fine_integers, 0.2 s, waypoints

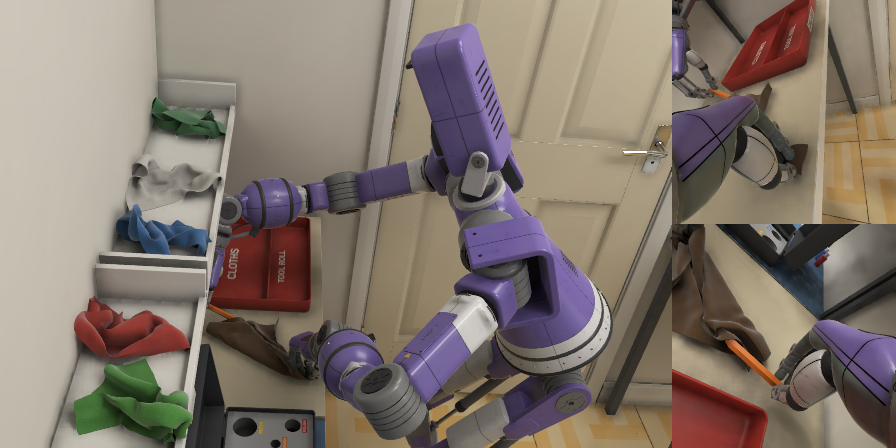R 640 -102 54, 18 -6 -98, 14 99 -3, 6, tips 17 37 124, 21 60 126, 4 57 125, -13 52 122. L 391 63 15, 0 0 -100, -53 85 0, 6, tips 14 -35 124, 21 -54 125, 4 -57 125, -13 -51 122. Base. Camera 472 1266 1305, -7 -80 -59, -100 1 9
63974,-10151,5413,2006,29492,-661,590,1675,3727,12392,2057,5962,12552,423,5671,12529,-1262,5179,12195,39120,6292,1511,-8712,30174,-43,553,1444,-3507,12377,2105,-5434,12478,386,-5687,12477,-1274,-5072,12172,0,0,0

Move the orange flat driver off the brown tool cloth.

63959,-10494,5367,814,29552,-529,0,1505,5538,11684,2020,4798,12138,459,4939,12200,-1263,5172,12196,38955,6487,914,-8715,30259,122,548,1483,-3437,12398,2038,-5484,12484,371,-5698,12487,-1270,-5082,12159,17,78,8
